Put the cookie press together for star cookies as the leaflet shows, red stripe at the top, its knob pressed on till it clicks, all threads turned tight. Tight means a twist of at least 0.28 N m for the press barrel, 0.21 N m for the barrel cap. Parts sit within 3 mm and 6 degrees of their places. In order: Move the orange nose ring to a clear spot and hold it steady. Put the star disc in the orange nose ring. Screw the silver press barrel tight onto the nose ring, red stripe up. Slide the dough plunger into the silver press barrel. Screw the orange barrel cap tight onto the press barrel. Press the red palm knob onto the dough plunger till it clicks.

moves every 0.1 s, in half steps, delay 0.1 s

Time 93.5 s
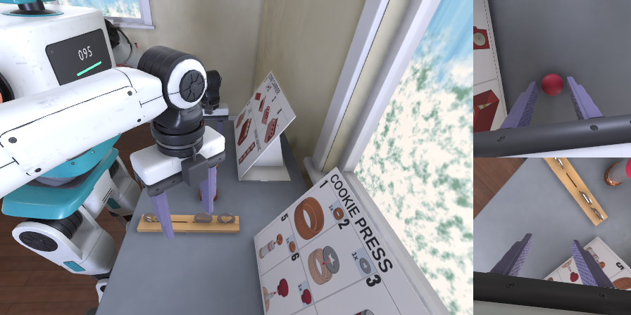C538 R481594312500600500574500567075e431535257 L480639435500600500402500482056e433592490

hold
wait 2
L500500500500500500460
L500500500500500500460
L500500500500500500460
hold
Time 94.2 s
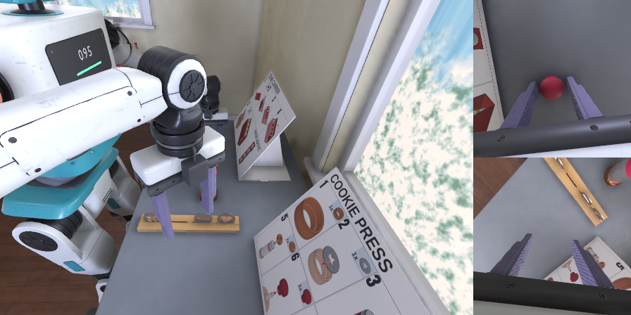C538 R481594312500600500574500567075e431535257 L480642435500600500402500482056e432593490

hold
L500500500500500500460
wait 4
L502470494500504500500
L501438486500510500500e532474500
L502420470500514500500e554452498
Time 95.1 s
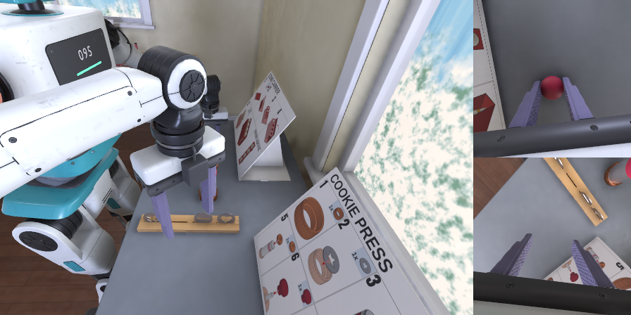C538 R481594313500600500574500567075e431535257 L480638434500600500401500484040e435590490

L503414452500518502500e569438489
L506416437500518502500e577432477
L505424429500518500500e576430465
L505430424498518500500e571426457
L507432421498520502500e565420454
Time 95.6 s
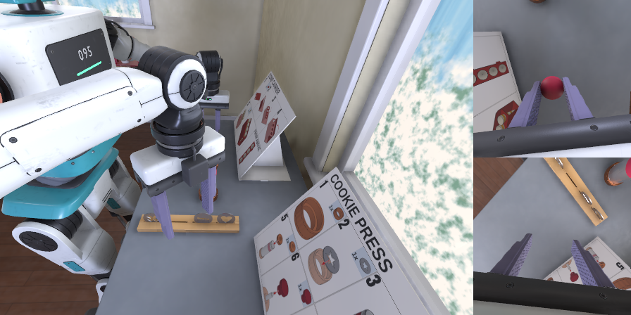C538 R481594312500600500574500567075e431535257 L481618421501600501400501499040e451576485

L507434419498520502500e559416446
L506438415498518500500e552410438
L506440413500518498500e544406435
L506442413498518500500e534406432
Re500500500 L506444411498518500500e523406428
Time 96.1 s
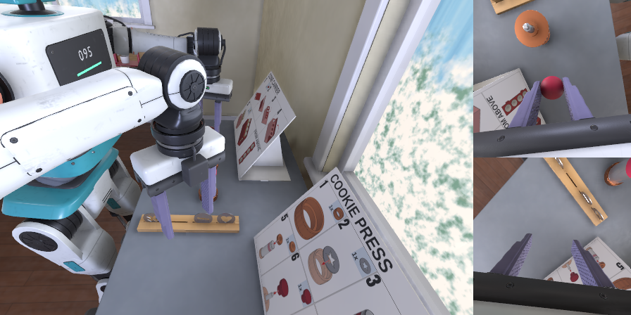C538 R481594312500600500574500567075e431535258 L482598396500600501402500519040e468547465

L508450411498518500500e515424425
L507468419498516498500e509456429
L506486433498514498500
L504496464
hold
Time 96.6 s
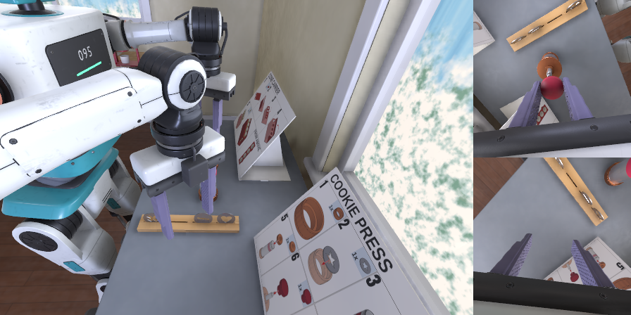C538 R481594312500600500574500567075e431535257 L484589376500600501405500532040e471535449

L500500500
R500500500
hold
L500504498
L498506496
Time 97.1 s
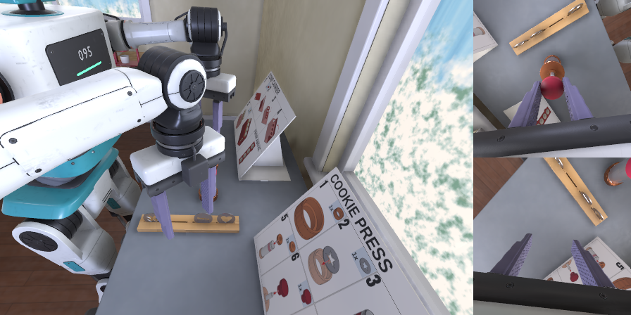C538 R481594312500600500574500567075e431535257 L484589375500600500406500533040e471536447

L498508496
L498510498500502500500
L500512500
L500512500
L500510500
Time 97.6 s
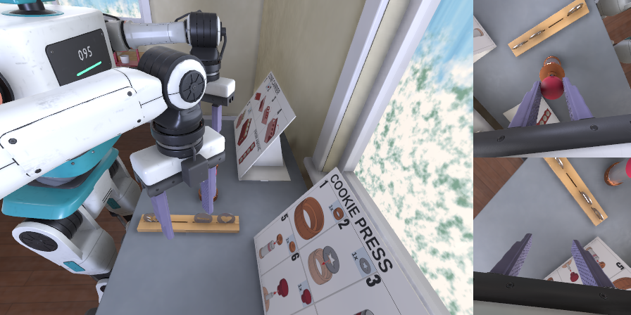C538 R481594312500600500574500567075e431535257 L483592374500600500406500534040e471537447

L500510500
L500510500
L500512500
L500512500
L500512500
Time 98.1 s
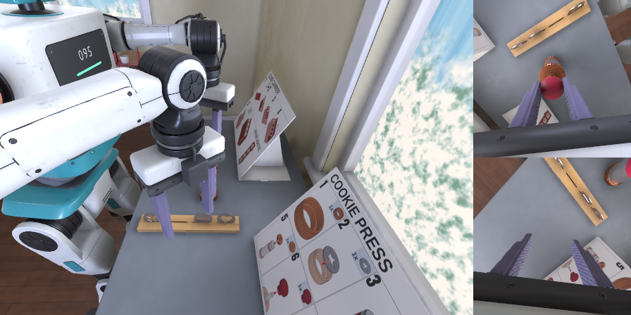C538 R481594312500600500574500567075e431535257 L483595374500600500406500534040e471538447

L500516500
L500520500
L500524500
L500526498
L502502500500500500500
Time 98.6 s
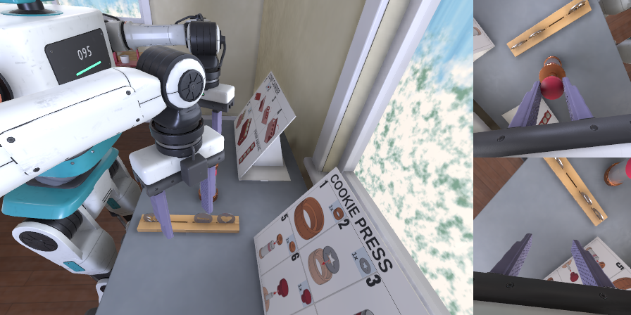C538 R481594313500600500574500567075e431535257 L484595374501600500406501534040e471539447

L500502500
hold
hold
hold
L502502500500500502500
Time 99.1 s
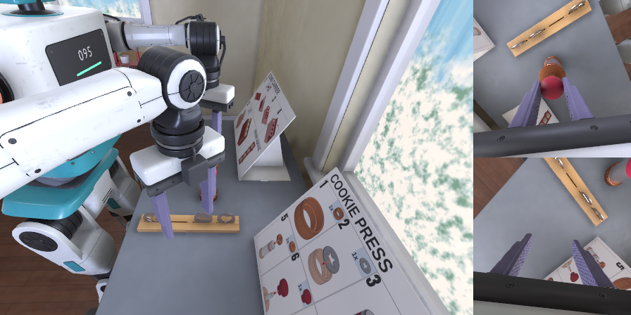C538 R481594312500600500574500567075e431535257 L483595374501600500406501534040e471539447

L500500500500500500500
hold
hold
hold
hold
L500500500500500500518
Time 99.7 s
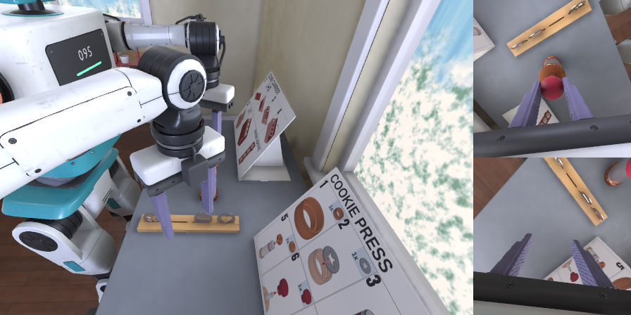C538 R481594312500600500574500567075e431535257 L483595374501600500406501534040e471539447

hold
hold
hold
hold
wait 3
L500472500500500502500
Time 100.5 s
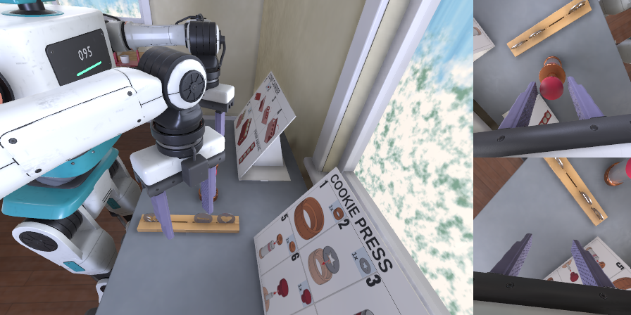C538 R481594312500600500574500567075e431535257 L483595374501600500406501534058e471539447

L498442502e496458496
L483424511e489432513
L466424524e482420527
L456440533e477424540
L456462535e479446539
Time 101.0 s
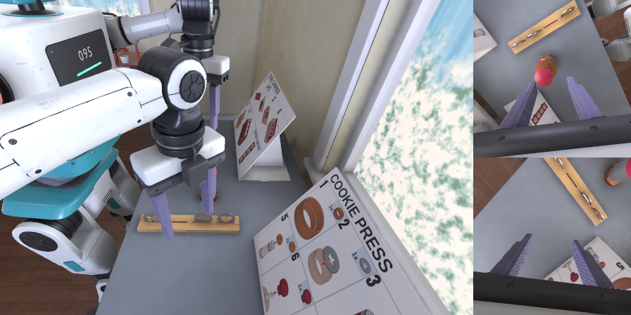C538 R481594312500600500574500567075e431535257 L477578379501600500406501534058e467522452

L471482522e488474525
L490496507
hold
hold
hold
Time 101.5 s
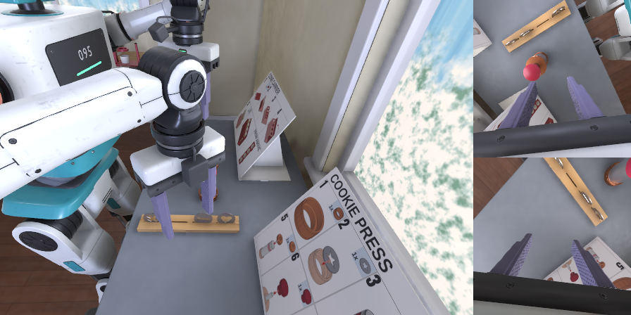C538 R481594312500600500574500567075e431535257 L474575382500600500406500534058e466518456

hold
L500500500
hold
hold
hold
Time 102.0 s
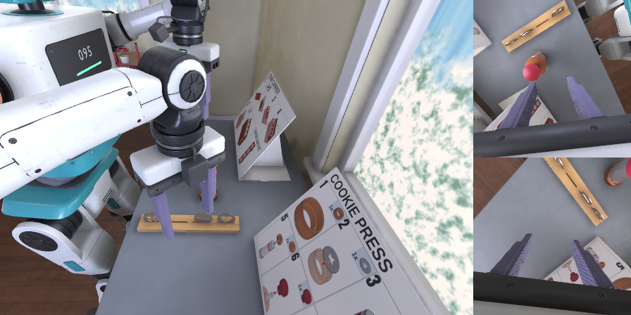C538 R481594312500600500574500567075e431535257 L474575382500600500406500534058e466518455

hold
hold
hold
hold
hold
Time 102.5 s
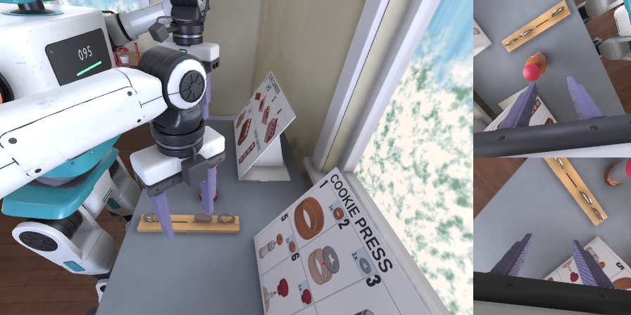C538 R481594312500600500574500567075e431535257 L474575382500600500406500534058e466518455

done
